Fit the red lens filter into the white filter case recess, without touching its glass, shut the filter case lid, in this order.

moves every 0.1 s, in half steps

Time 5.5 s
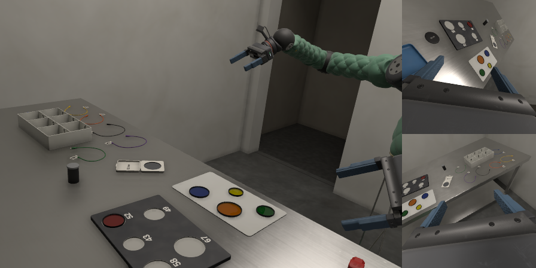C520 R542556605418548468462496593110e669561712 L573579400421550536515460590110e724598336

R503498500 L503498500
hold
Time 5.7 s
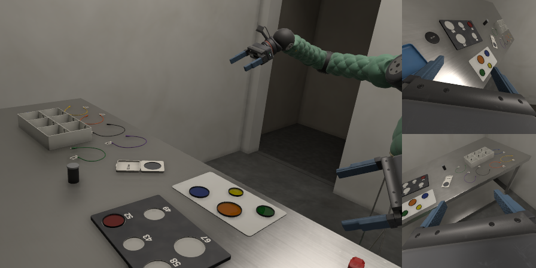C520 R542556604418548468462496593110e669561712 L573579400422550536515460590110e724598336

R501498498
R500500497497496500500
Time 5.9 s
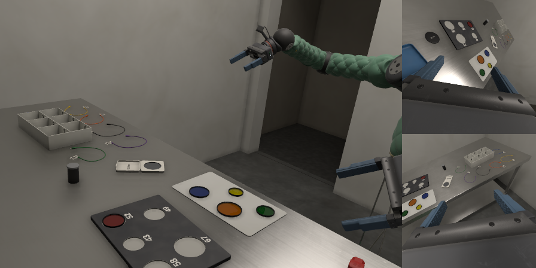C520 R541556604418548468462497592110e668562712 L573579400422550536515460590110e724598336

R495504493496494499500
R492506491494492498500
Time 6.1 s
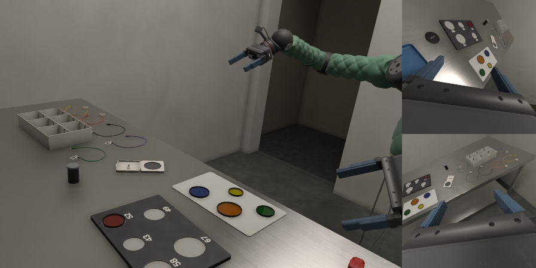C520 R541557603420548465459499591110e668562712 L573579400422550536515460590110e724598336

R489508485493492496500
R487510481491490498500e476532488
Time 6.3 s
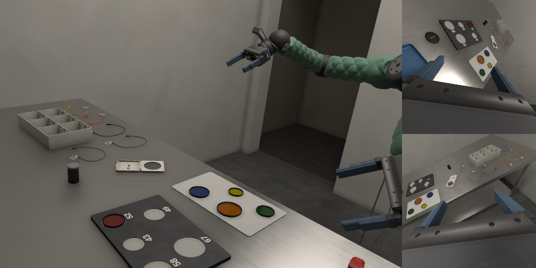C520 R539558601421548461456502590110e666565711 L573579400422550536515460590110e724598336

R485510477490486497500e476532488
R483510473487484497500e473538486
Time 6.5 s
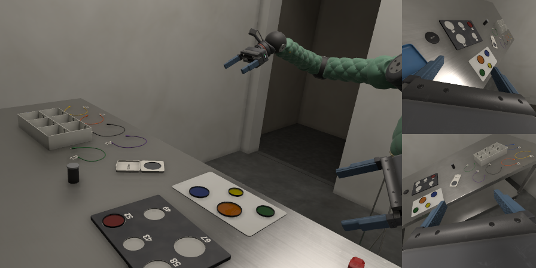C520 R537559598425547454451506587110e664568710 L573579400422550536515460590110e725597336

R480510471484484497500e467540483
R475508467483484499500e464544481
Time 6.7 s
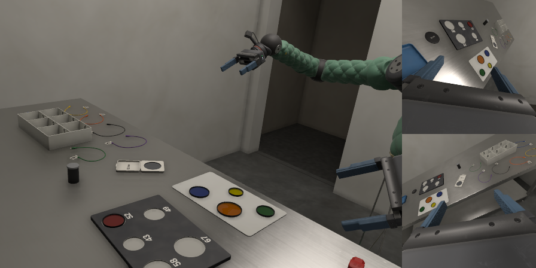C520 R534561595428545447446512584110e661571709 L573579400422550536515460590110e725598336

R472504462482482500500e459548477
R469502459477482502500e458548473
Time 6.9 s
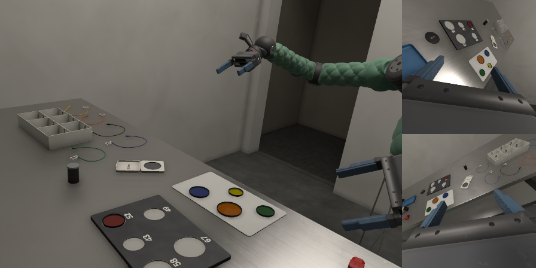C520 R531561591432541439441518578110e657575706 L573579400422550536515460590110e724598336

R467502455476482504500e454550470
R464498452473482504500e450550467
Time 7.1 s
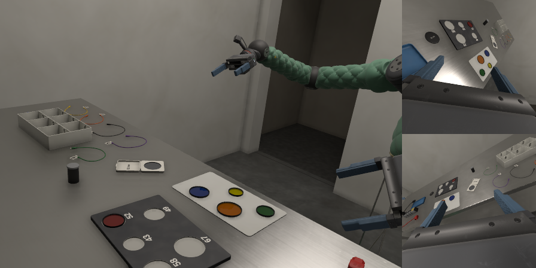C520 R527562585436534431435524572110e653580703 L573579400422550536515460590110e725598336

R460492451472484506500e447546464
R454490449471484507500e442548457
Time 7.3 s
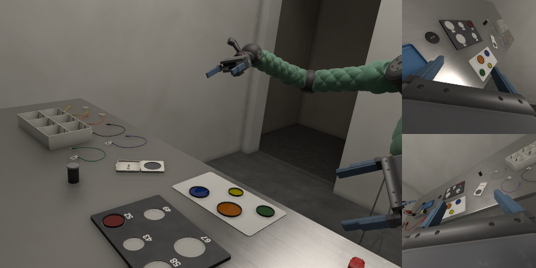C520 R522561580440525424430530565110e648585700 L573579400422550536515460590110e724598336

R448490447469486506500e438552452
R442488447468490507500e435546449
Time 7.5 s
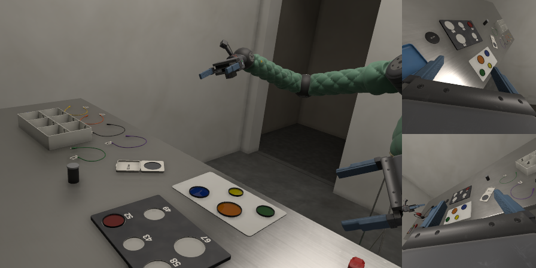C520 R515560574444514419427536557110e642590695 L573579400422550536515460590110e725598336

R438486446467494509500e434542445
R432484447468498507500e430540440
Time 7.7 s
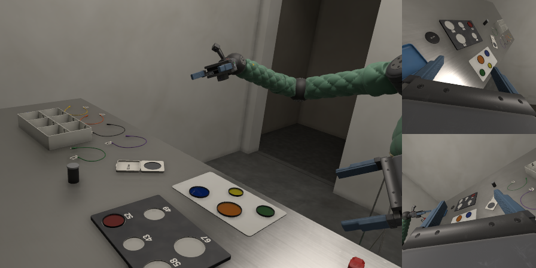C520 R508559568445502417424541551110e635594690 L573579400422550536515460590110e725598336

R428488446469500506500e428536436
R425492443469504506500e427530432
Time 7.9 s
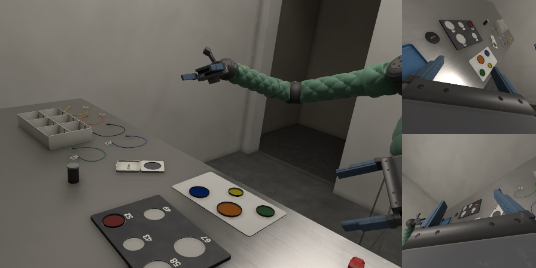C520 R499558561445491417423545546110e627597683 L573579400422550536515460590110e725598336

R419494441471508504500e426526426
R415500440474512500500e424522422
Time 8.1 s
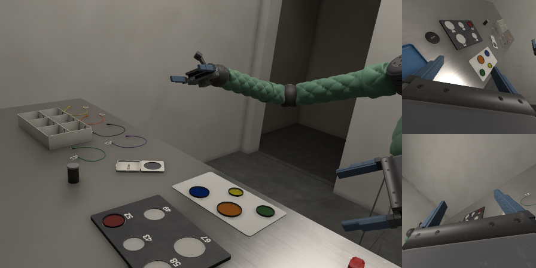C520 R490558554443482420424549543110e619600676 L573579400422550536515460590110e725598336

R413506436477516497500e425518418
R411514429481518495500e423512414
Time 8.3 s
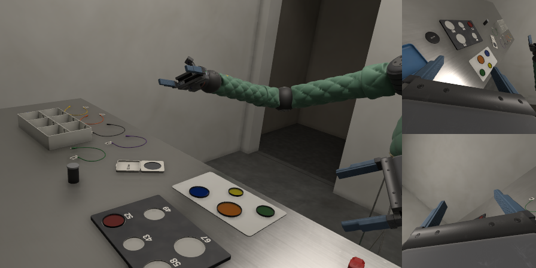C520 R480559547438477425428554543110e611601667 L573579400422550536515460590110e725598336

R410520426485518493500e424506409
R411528422490520490500
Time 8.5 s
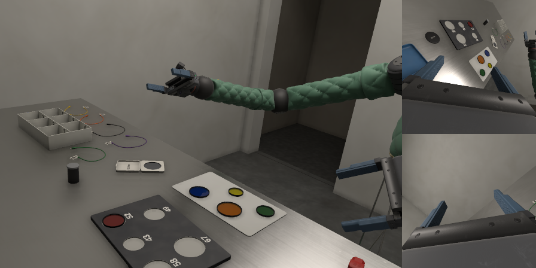C520 R470562538432475431432558545110e604602659 L573579400422550536515460590110e725598336

R412536415496522486500
R422542410501520483500e428486399
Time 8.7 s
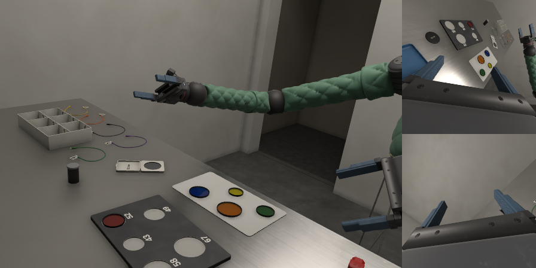C520 R460567528426479436439562550110e596601648 L573579400422550536515460590110e725598336

R428546408505520481500e434478401
R437552404512518479500e436474398
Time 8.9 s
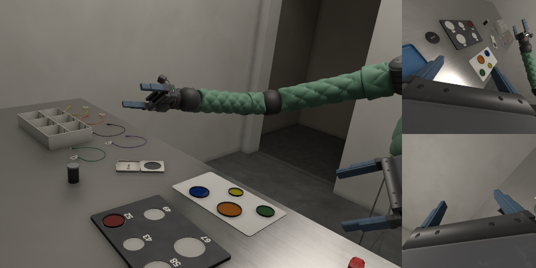C520 R452573517420486441448565555110e589599638 L573579400422550536515460590110e725598336

R448552403518516478500e442468401
R456556399521514478500e443462396
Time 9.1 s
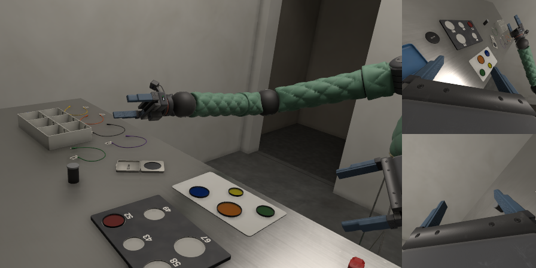C520 R446579506417497445456564563110e583596627 L573579400422550536515460590110e725598336

R466556402523512478500e450462397
R478556404527510476500e454460395
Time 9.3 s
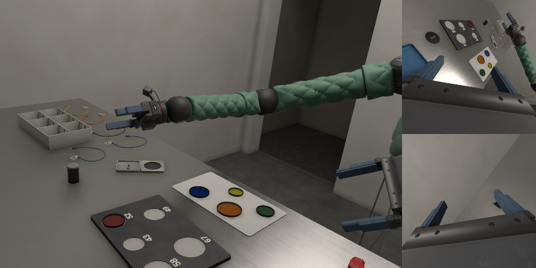C520 R442586495415509449464561570110e578592617 L573579400422550536515460590110e725598336

R487552406530508476500e459454396
R494548410530504476500e463450397
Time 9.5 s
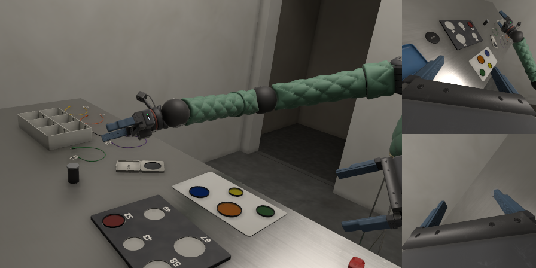C520 R441592484415522452471556578110e574588607 L573579400422550536515460590110e725598336

R503544417531500479500e469450402
R510542418533498478500e474448399
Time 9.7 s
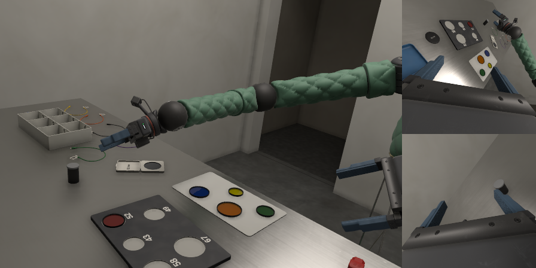C520 R441598474417535456475548584110e570583598 L573579400422550536515460590110e725598336

R517536426533498478500e479450400
R522528433532496480500
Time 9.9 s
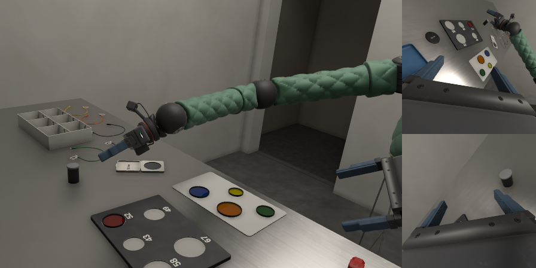C520 R443602466421546460477539589110e568577588 L573579400422550536515459590110e725598336

R525524438529494480500
R529518443528492482500
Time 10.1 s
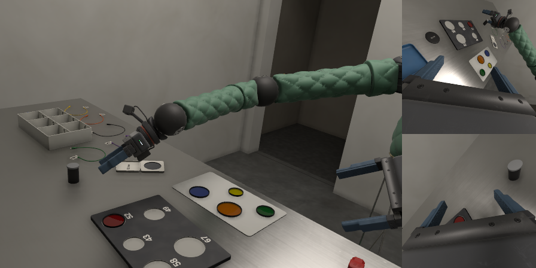C520 R446605459426556463477530593110e567572580 L573579400422550536515460590110e725598336

R530514447528490482500e497460409
R530506454527490483500e500456415
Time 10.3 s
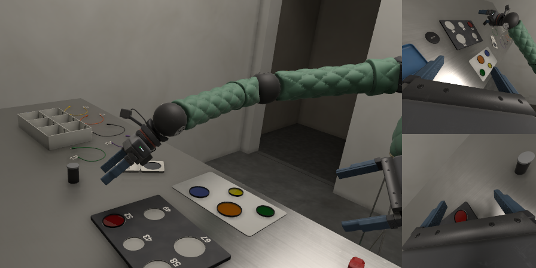C520 R449606453431564467475522594110e566567573 L573579400422550536515460590110e725598336

R531504459523490485500e502464419
R533502463521490487500e505470424
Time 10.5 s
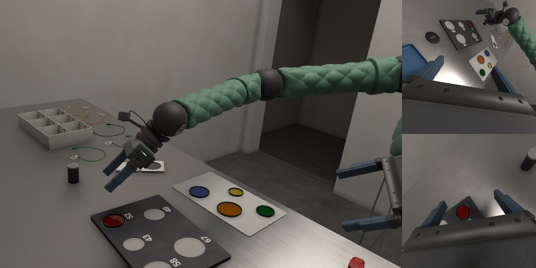C520 R452607449436570470473515595110e566562566 L573579400422550536515460590110e725598336

R531498469520492488500e507474425
R528494472519492487500e510474425
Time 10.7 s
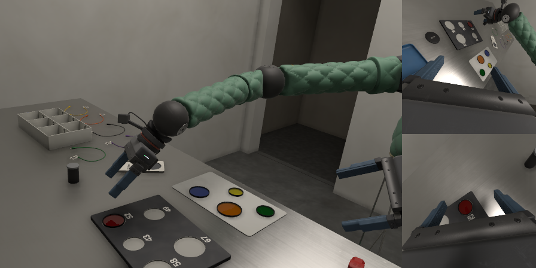C520 R455607445440575474470509595110e566559561 L573579400422550536515460590110e725598336

R527492473515492489500e510480431
R525492479513492490500e511488436
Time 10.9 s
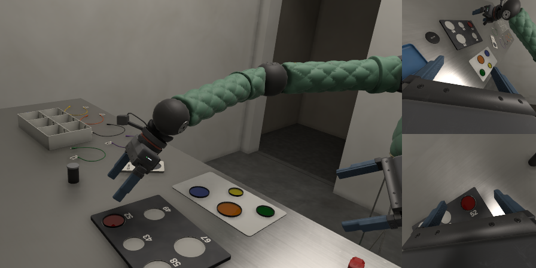C520 R458607442444579476467505594110e567555557 L573579400422550536515460590110e724598336

R521490484512492492500e513490443
R520492488508494494500e509496451
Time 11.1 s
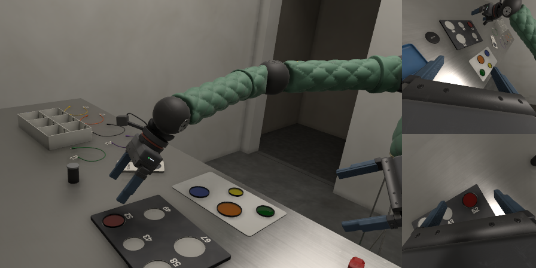C520 R459606440447582478465502594110e567553553 L573579400422550536515460590110e724598336

R517492488507496495500e511496452
R512494495505498497500e510498456
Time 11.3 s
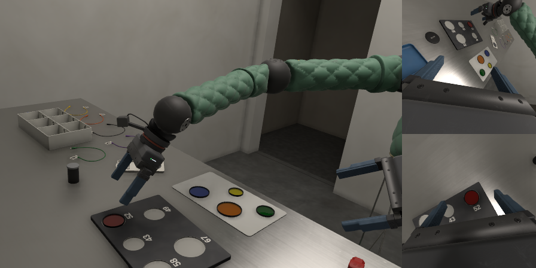C520 R461606439448583479464501593110e568552551 L573579400422550536515460590110e724597336

R508492496504498498500
R506494499501498498500
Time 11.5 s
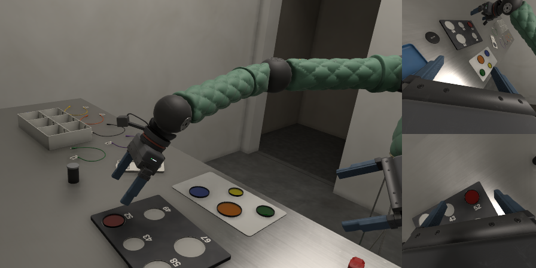C520 R461606438449584480463500593110e568550550 L573579400422550536515460590110e724598336

R504496501
hold
hold
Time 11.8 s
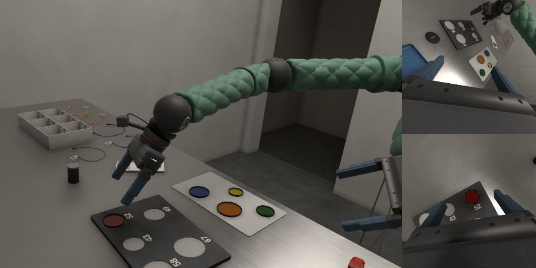C520 R461606438449584480463500593110e568551550 L573579400422550536515460590110e724597336

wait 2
R505494504
R506492505
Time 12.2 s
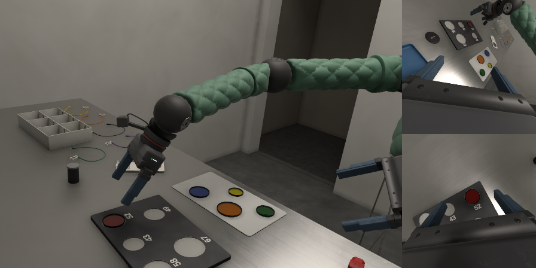C520 R462606438449584480463500593110e568550550 L573579400422550536515459590110e724598336

hold
hold
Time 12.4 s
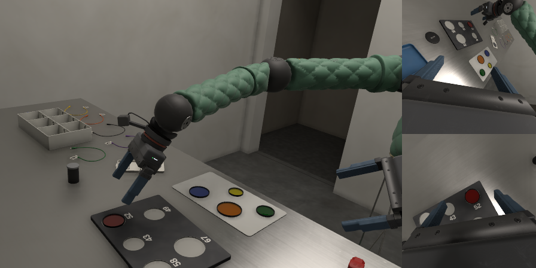C520 R462605438449584480463500593110e568550550 L573579400422550536515460590110e724598336

hold
R497518500500500500460
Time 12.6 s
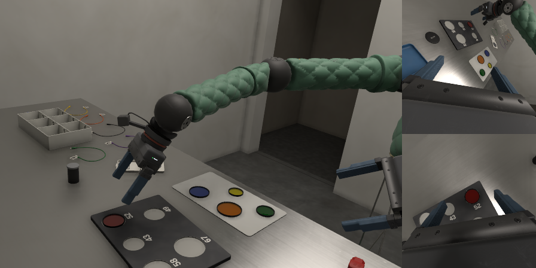C520 R462606438449584480463500593110e568550550 L573579400422550536515460590110e724598336

R490538500500500500460
R488550498500500500460
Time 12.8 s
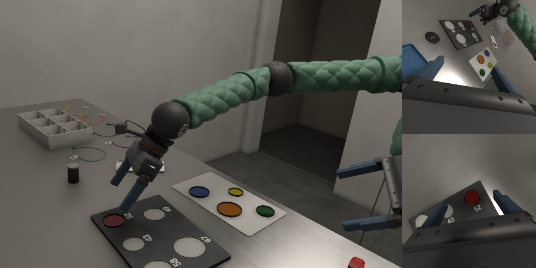C520 R460611438450584480463500593095e569553548 L573579400422550536515460590110e724598336

R487550500500500500462
R489548501
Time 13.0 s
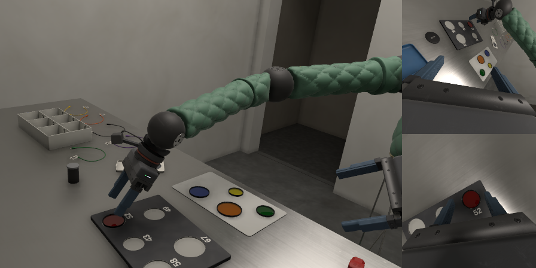C520 R458618437450584480463500593068e570557545 L573579400422550536515459590110e724597336

R493540499
R496530502
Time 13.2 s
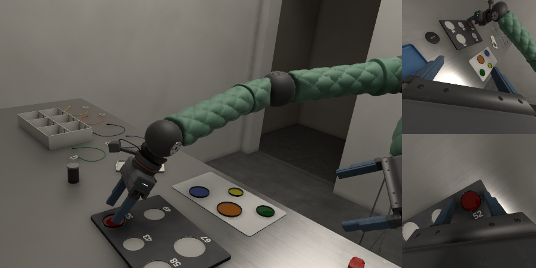C520 R457622437450584480463500593068e571560542 L573579400422550536515460590110e724597336

R499520502
R503514503
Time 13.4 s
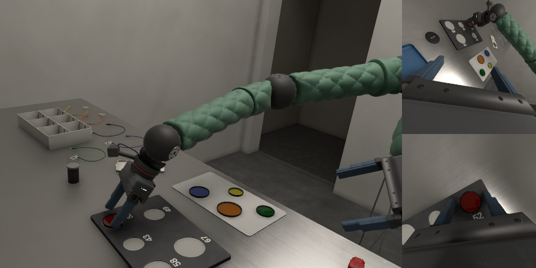C520 R457625437450584480463500593068e572562540 L573579400422550536515460590110e724598336

R505512504
R503506505
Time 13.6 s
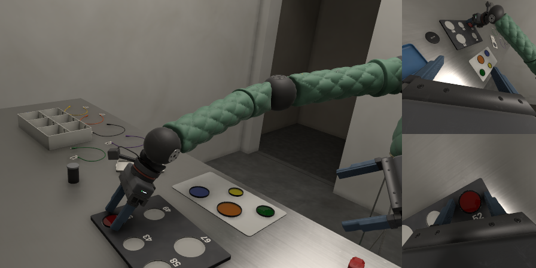C520 R457626437450584480463500593068e572563540 L573579400422550536515460590110e724598336

hold
hold
R503498503500500500496
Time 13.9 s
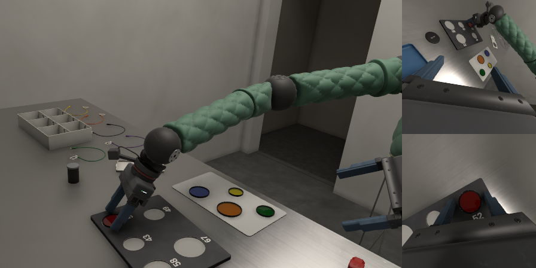C520 R457626437450584480463500593068e572563540 L573579400421550536515460590110e724597336

R503496503500500500480
R503494503
